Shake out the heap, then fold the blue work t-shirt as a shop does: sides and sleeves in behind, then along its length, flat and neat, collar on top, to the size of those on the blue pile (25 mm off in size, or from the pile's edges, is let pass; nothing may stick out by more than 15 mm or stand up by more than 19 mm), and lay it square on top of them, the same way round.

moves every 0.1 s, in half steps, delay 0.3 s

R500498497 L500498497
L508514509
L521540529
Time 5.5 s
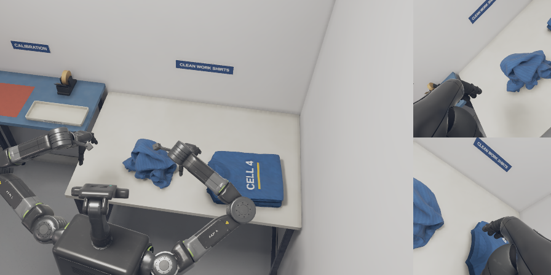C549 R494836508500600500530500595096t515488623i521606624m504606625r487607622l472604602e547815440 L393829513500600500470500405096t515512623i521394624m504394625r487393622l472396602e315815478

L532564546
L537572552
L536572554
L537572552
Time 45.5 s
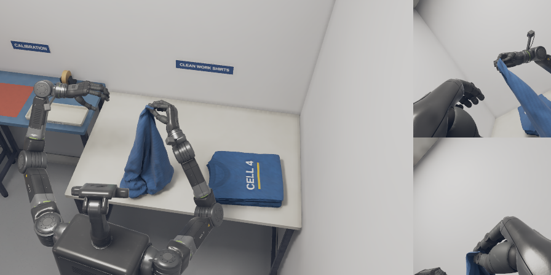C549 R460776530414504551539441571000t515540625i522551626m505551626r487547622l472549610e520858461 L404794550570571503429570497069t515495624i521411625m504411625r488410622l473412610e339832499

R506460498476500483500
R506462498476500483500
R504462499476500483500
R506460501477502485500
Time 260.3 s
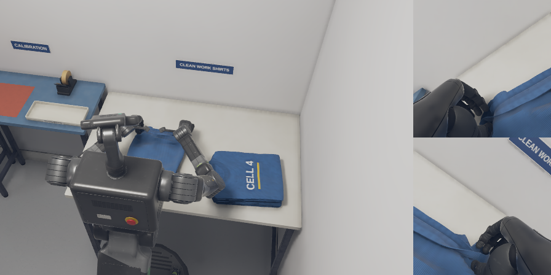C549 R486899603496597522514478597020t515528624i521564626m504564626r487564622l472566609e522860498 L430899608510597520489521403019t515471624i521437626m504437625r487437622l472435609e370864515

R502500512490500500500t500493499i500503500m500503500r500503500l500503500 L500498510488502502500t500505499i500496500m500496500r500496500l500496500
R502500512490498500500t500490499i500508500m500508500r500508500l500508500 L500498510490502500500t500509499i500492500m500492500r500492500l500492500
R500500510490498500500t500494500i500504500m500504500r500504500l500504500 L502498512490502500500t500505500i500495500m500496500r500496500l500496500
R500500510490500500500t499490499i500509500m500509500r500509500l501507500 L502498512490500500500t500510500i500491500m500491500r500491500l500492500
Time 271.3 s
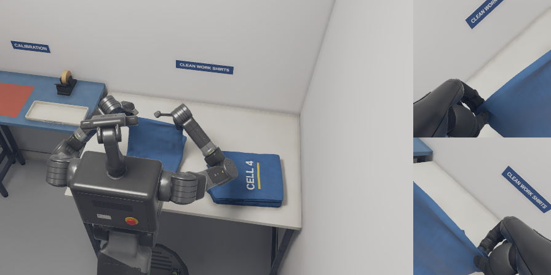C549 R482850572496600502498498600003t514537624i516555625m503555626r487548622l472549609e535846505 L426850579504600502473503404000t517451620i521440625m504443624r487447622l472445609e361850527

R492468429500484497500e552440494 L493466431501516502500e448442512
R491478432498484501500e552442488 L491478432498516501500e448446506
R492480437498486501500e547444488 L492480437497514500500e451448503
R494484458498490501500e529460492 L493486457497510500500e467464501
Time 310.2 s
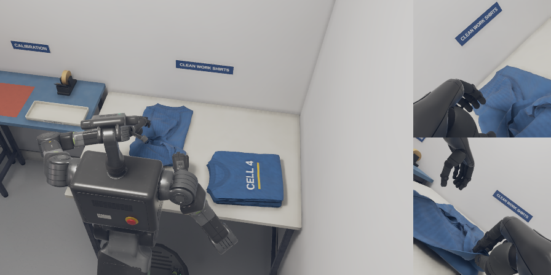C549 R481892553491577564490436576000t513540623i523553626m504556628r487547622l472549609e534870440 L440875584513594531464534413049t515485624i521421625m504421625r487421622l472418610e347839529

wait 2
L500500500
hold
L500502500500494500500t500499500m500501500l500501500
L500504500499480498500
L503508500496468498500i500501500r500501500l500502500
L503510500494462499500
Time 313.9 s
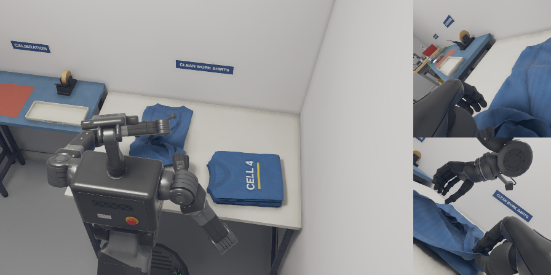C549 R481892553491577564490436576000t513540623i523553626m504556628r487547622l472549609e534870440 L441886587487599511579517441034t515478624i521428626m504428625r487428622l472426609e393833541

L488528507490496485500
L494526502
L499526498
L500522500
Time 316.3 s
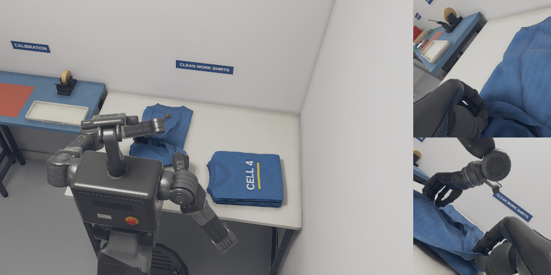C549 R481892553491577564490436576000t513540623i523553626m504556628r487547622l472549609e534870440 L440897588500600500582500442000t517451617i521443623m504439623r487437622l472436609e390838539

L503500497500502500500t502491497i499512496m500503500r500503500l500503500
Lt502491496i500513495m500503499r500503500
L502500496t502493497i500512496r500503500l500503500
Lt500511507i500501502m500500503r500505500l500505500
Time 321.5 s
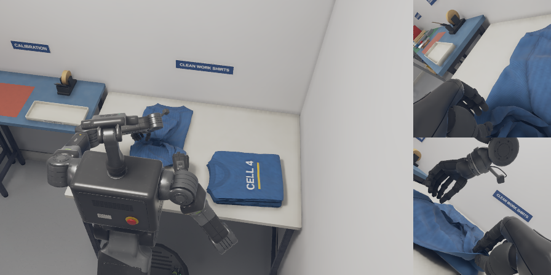C549 R481892553491577564490436576000t513540623i523553626m504556628r487547622l472549609e534870440 L438889586502600499582497442018t515470625i521437626m504436625r487436621l472434610e386836540

L498520501
L499528498
L499532498
L497532500
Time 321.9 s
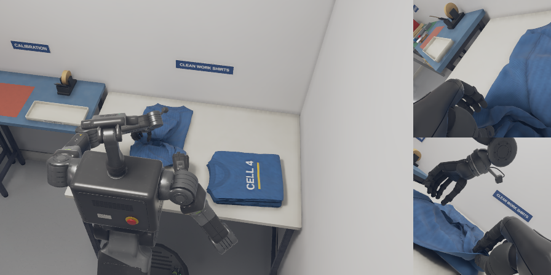C549 R481892553491577564490436576000t513540623i523553626m504556628r487547622l472549609e534870440 L439890586506600496583493445035t515478625i521428626m504428625r487427622l472425609e386836540

L498532501
L500520500
hold
L499500498
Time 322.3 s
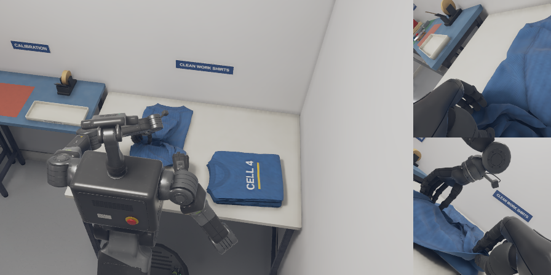C549 R481892553491577564490436576000t513540623i523553626m504556628r487547622l472549609e534870440 L439896586506600496583493445038t515480624i521427626m504426626r487426622l472424609e387839539

hold
hold
L499502498501500502500i500501500m500501500r500501500
L499504498503500503500t500499500l500501500
L499506498504500505500m500501500
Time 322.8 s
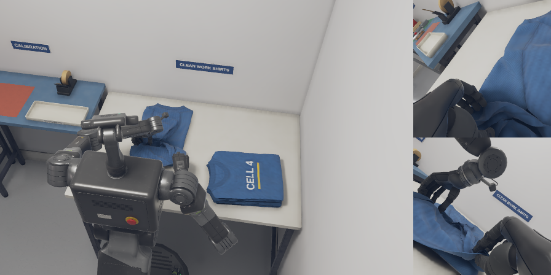C549 R481892553491577564490436576000t513540623i523553626m504556628r487547622l472549609e534870440 L439899586506600496583493445038t515480624i521427626m504427625r487426621l472424609e388840538

Lm500501500
L499504498
hold
Lt500497500i500502500m500501500r500505500l500505500
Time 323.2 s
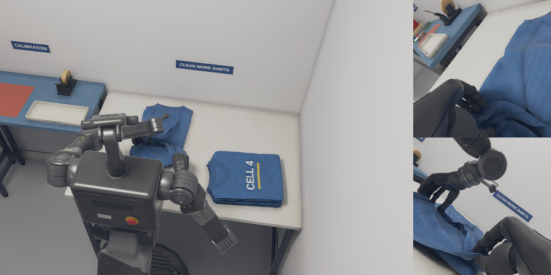C549 R481892553491577564490436576000t513540623i523553626m504556628r487547622l472549609e534870440 L439900586504600497583496445036t515479624i521428626m504428625r487427621l472425609e388840538

Lt501492498i500505499m500502499r500507500l500507500
Lt501488497i500507498m500503499
Lt501491498i500505499r500504500l500504500
L499498498t501490498i500506499m500503500
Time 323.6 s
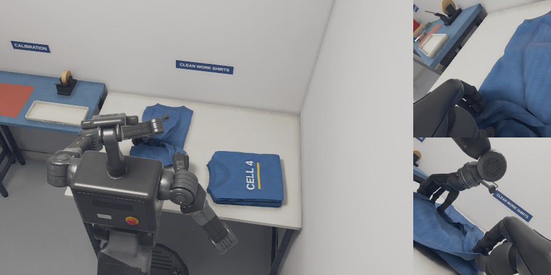C549 R481892553491577564490436576000t513540623i523553626m504556628r487547622l472549609e534870440 L439900586503600498583496445033t515477624i521429626m504429625r487429622l472428609e389840538

Lt501491498i500505499m500503500r500502500
L502498499t501485495i499509498m500506499r500503500l500502500
Lt500489497r500504500l501503500
L502500499t500491497i500506499m500505499l501503500
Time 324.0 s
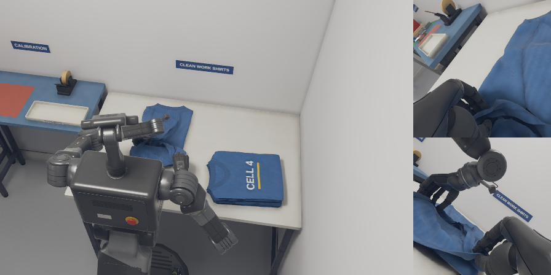C549 R481892553491577564490436576000t513540623i523553626m504556628r487547622l472549609e534870440 L439900586503600497583496445016t516465622i521436624m504433624r487434622l472433609e389840538

Lt500496499r500504500l500504500
L500500497t500495499i500506499m500503500
L500498497m500503500r500503500l500503500
Lt501491497i499509498m500504500r500503500l500502500
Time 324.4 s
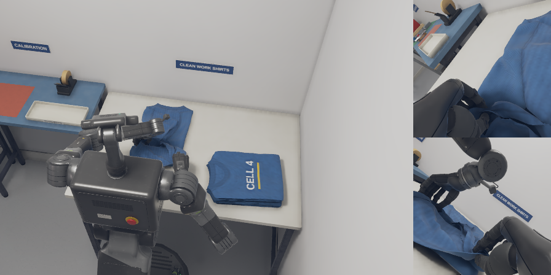C549 R481892553491577564490436576000t513540623i523553626m504556628r487547622l472549609e534870440 L439900586503600497584496445001t517456619i520441623m504438623r487438622l473436609e389840538

L502498499m500504499r500503500l500503500
Lt501489496i500510497m500504499r500503500l500503500
L502500499i500511496r500503500l500503500
Lt501490496
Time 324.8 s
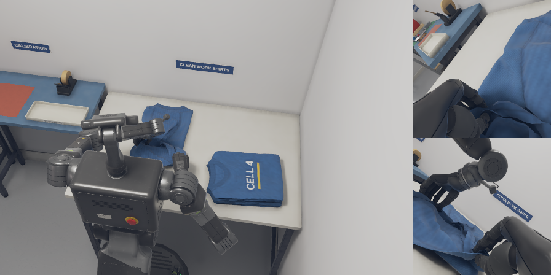C549 R481892553491577564490436576000t513540623i523553626m504556628r487547622l472549609e534870440 L439900586503600498584496445000t517455620i521441624m504441624r487441622l472439609e389840538

L500500497t501485493i499514495m500504499r500503500l500502500
hold
L500498497t502482492i499516495m501504499
Lt502481491i499517494m501505499l500501500
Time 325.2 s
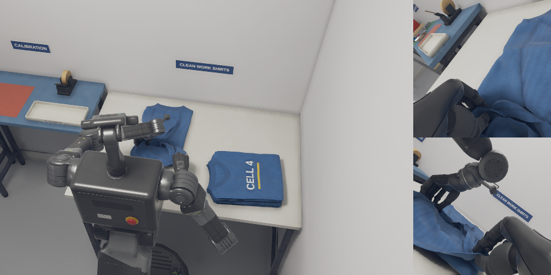C549 R481892553491577564490436576000t513540623i523553626m504556628r487547622l472549609e534870440 L440900586503600498584496445000t517455621i521441625m504444623r487444622l472443609e390840538

Lr501502499
Lt502480490i499518493m500506498l500502500
Lt502479490r500503500
Li500519493r500502500
Ll500501500
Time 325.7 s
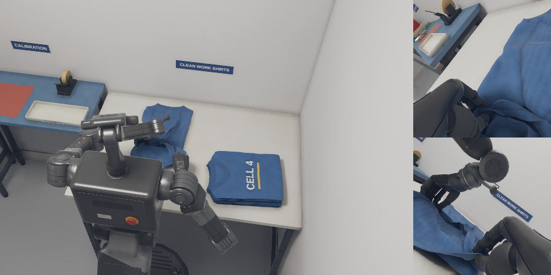C549 R481892553491577564490436576000t513540623i523553626m504556628r487547622l472549609e534870440 L440900585503600497583496445000t516455621i520441626m504445624r487446622l472444609e390841538

Lm500506497
Lt502479489i499520492m500506497r500502500l500501500
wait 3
L493482495504504502500e488488507
L488464492505508503500
L484452490504510505500
L481454489502510506500t502479489
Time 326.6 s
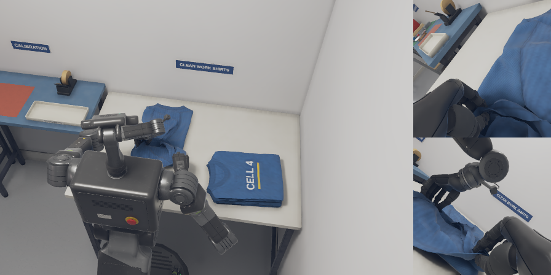C549 R481892553491577564490436576000t513540623i523553626m504556628r487547622l472549609e534870440 L440900585503600497583496445000t517454621i521441626m503447624r487449622l472447609e390841538

L479460484503512503500
L475468479501514502500
L471474474500516500500m501505498
L471476474500516500500
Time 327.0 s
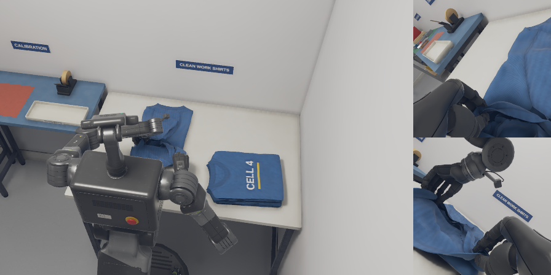C549 R481892553491577564490436576000t513540623i523553626m504556628r487547622l472549609e533870440 L438893584500600500580500440000t517454621i521441626m503447624r487450622l472447609e385837539

L472476471500516500500
L473476473500516500500l501501500
L473476473498516501500
L474478475498514501500
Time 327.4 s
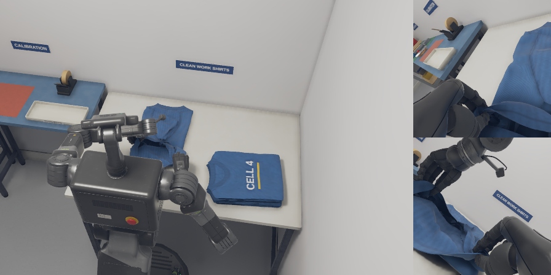C549 R481892553491577564490436576000t513540623i523553626m504556628r487547622l472549609e533870440 L433887579500600501574501433000t517454621i521441626m504447624r487450622l472447609e376836540

L483484483
L492492493500504500500
hold
hold
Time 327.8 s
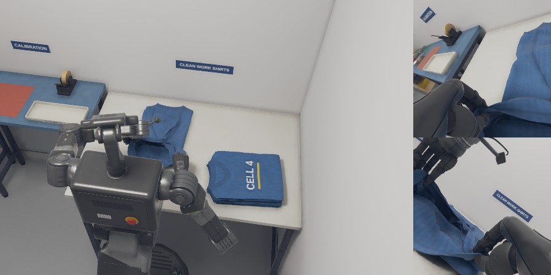C549 R481892553491577564490436576000t513540623i523553626m504556628r487547622l472549609e533870440 L428884575500600501567501426000t517454621i521441626m504447624r487450622l473448610e368835539

hold
hold
hold
hold
B494500500
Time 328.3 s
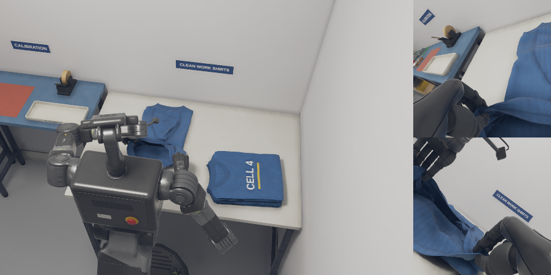C549 R481892553491577564490436576000t513540623i523553626m504556628r487547622l472549609e533870440 L427882574499600501565501424000t517454621i521441626m504447624r487450622l473448609e366835539

B482500500
B467500500
L497494487502500499500 B455500500
B446500500
B442500500
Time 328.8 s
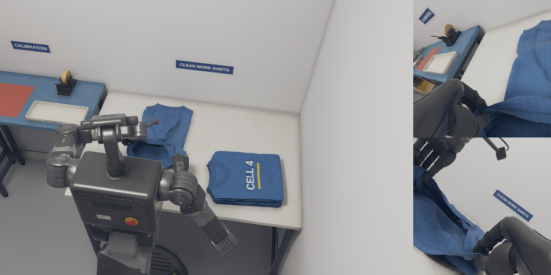C549 R481893552491577563490436576000t513540623i523553626m504556628r487547622l472549609e533870437 L427883572499600500565501424000t517454621i521441626m504447624r487450622l473448609e366835536

B443500500
B449500500
L501500507 B459500500
B472500500
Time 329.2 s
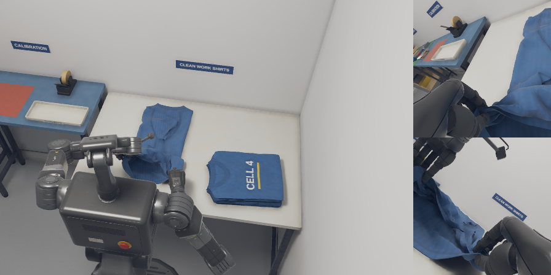C549 R477892526491576564490436576000t513540623i523553626m504556628r487547622l472549609e530870416 L423882547500600501565501424000t517454621i521441626m504447624r487450622l473448609e363835516

B487500500
hold
hold
hold
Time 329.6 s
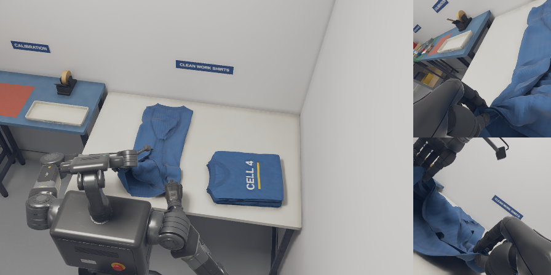C549 R475892512491576564490435576000t513540623i523553626m504556628r487547622l472549609e528870399 L421882532500600501565501424000t517454621i521441626m504447624r487450622l473448609e361835498

hold
hold
hold
hold
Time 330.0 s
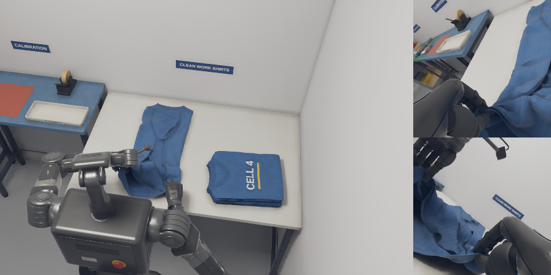C549 R475893513491577563490436576000t513540623i523553626m504556628r487547622l472549609e528870399 L421883533500600501565501424000t517454621i521441626m504447624r487450622l473448609e361835498

hold
hold
hold
hold
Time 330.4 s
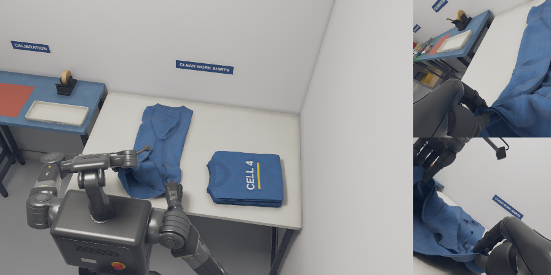C549 R475892512491577564490436576000t513540623i523553626m504556628r487547622l472549609e528870399 L421882532500600501565501424000t517454621i521441626m504447624r487450622l473448609e361835498

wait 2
B495500500
B482500500
B467500500
B459500500
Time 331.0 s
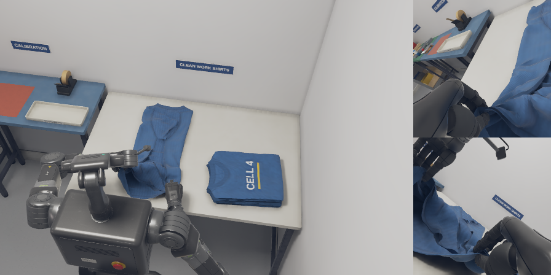C549 R475892512491577564490436576000t513540623i523553626m504556628r487547622l472549609e528870399 L421882532500600501565501424000t517454621i521441626m504447624r487450622l473448609e361835498

B460500500
B471500500
hold
hold
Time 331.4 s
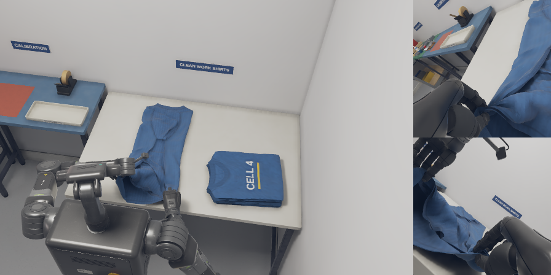C549 R474892501491577564490436576000t513540623i523553626m504556628r487547622l472549609e526870387 L420882522500600501565501424000t517454621i521441626m504447624r487450622l473448609e359835487

hold
hold
hold
hold
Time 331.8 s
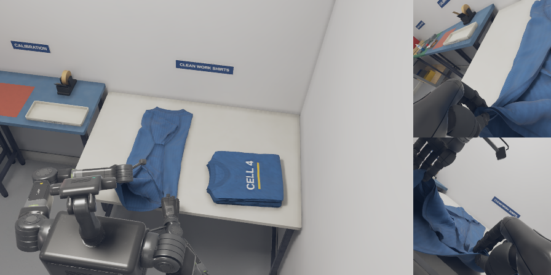C549 R473892493491576564490435576000t513540623i523553626m504556628r487547622l472549609e525870381 L419882513500600501565501424000t517454621i521441626m504447624r487450622l473448609e358835479

hold
hold
hold
hold
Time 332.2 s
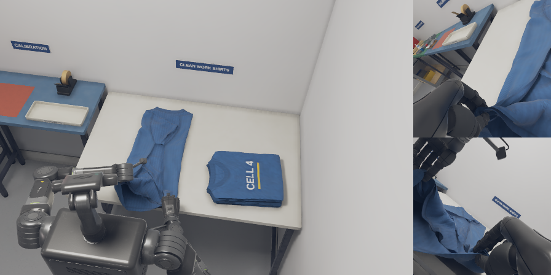C549 R473892494491577564490436576000t513540623i523553626m504556628r487547622l472549609e525870381 L419882514500600501565501424000t517454621i521441626m504447624r487450622l473448609e358835480

hold
hold
R499500498503500500500 L483502501505502503500
R499504498506502501500 L468508502508504507500
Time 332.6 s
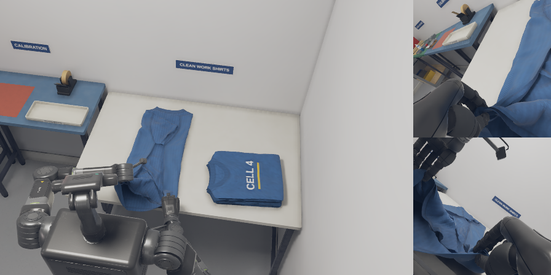C549 R473893494491577564490436576000t513540623i523553626m504556628r487547622l472549609e525870381 L419882515500600501565501424000t517454621i521441626m504447624r487450622l473448609e358835480

R499508498506502501500 L457512504510506510500
R499508498506502501500 L455512505512506508500
R499506498506502501500 L455510505513506510500
R500508497506502501500 L458510506512506511500
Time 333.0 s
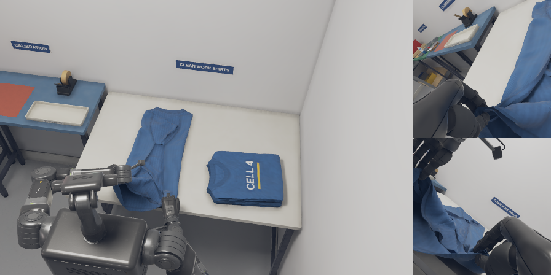C549 R473893494491575565491434575000t513540623i523553626m504556628r487547622l472549609e524870380 L415883515497600504564505423000t517454621i521441626m504447624r487450622l473448609e356835479

R500508497507502499500 L460510504512506511500
R500508497507502499500 L458512506510506510500
R499506498507502499500 L458512506512506508500e467492491
R499506498506502501500 L460512504512506508500e470490491
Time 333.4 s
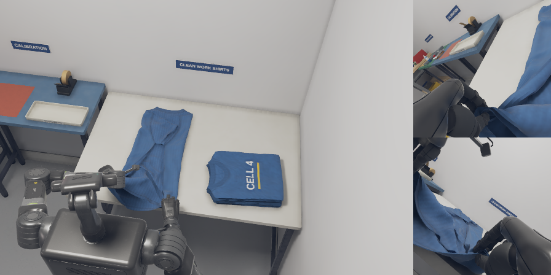C549 R473895494492573568492431572000t513540623i523553626m504556628r487547622l472549609e519872376 L407886516491599512560516421000t517454621i521441626m504447624r487450622l473448609e350834477

R500506500 L473506504
R500502500 L488502502503502503500
hold
hold
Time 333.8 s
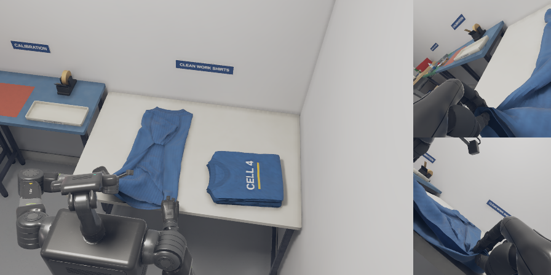C549 R473896494493570571492428569000t513540623i523553626m504556628r487547622l472549609e512874372 L399888518486597521556525421000t517454621i521441626m504447624r487450622l473448609e344833476

hold
hold
hold
L501498502
R501500502
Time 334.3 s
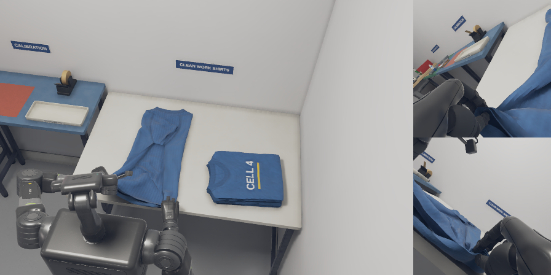C549 R473896494493570571493428569000t513540623i523553626m504556628r487547622l472549609e510874371 L398888518485597521555526421000t517454621i521441626m504447624r487450622l473448609e343833475

hold
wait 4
R498502501504502502500 L506498495507510502500
R498504501507504502500 L511498491512520506500
R497506500510504502500e416512473 L514498486516526507500
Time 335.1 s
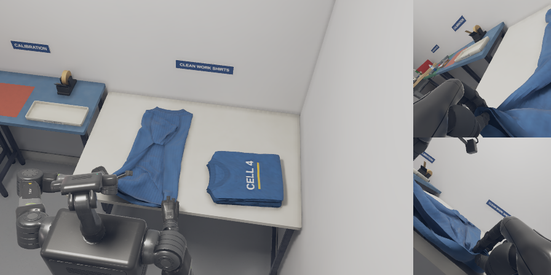C549 R473896494493570571493428569000t513540623i523553626m504556628r487547622l472549609e510874371 L398888518485597521555526421000t517454621i521441626m504447624r487450622l473448609e343833475

R497510497507504499500e426508478 L513498487516526507500
R497516500504504499500e496502501 L513498487516526507500
R499516498506504501500e570494526 L514496489516526507500
R503510500508504501500e586490533 L516498487516526507500
